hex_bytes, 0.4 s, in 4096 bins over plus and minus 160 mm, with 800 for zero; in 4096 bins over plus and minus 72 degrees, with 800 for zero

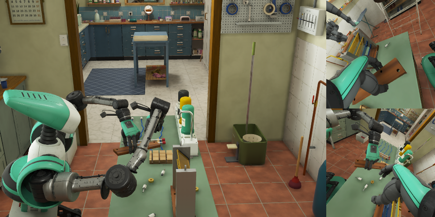R -73 670 1355, -21 98 -1, -4 0 100, 70, tips 15 4 125, 24 89 125, 6 89 125, -10 40 66, -22 39 60. L -173 799 1496, 0 100 0, -53 0 85, 48, tips 15 -14 124, 24 -78 125, 6 -78 126, -11 -42 56, -22 -42 51. Base. Camera 984, 0 37 93, 100 1 0

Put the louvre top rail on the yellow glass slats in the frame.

8008008008008008004588008008008008008008008008008008008008008008009595B75F67F57F69D6A71800800800800800800800800800800800800800800800800800800
